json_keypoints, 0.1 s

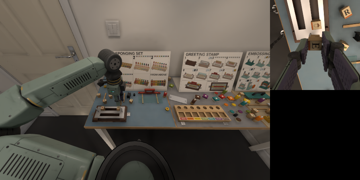R 551 91 129, 0 -1 -100, 99 -14 0, 23. Base. Head 0 46. Camera 236 0 539, 70 0 -72, 0 -100 0
{"arm": {"points": [550.7, 92.4, 249.0, 529.1, 94.3, 129.0, 572.0, 88.3, 129.0]}, "base": [0.0, 0.0, 0.000], "head": [-0.001, 0.799]}

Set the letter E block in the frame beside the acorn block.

{"arm": {"points": [555.7, 125.5, 231.6, 536.4, 125.4, 111.6, 574.8, 125.1, 111.6]}}
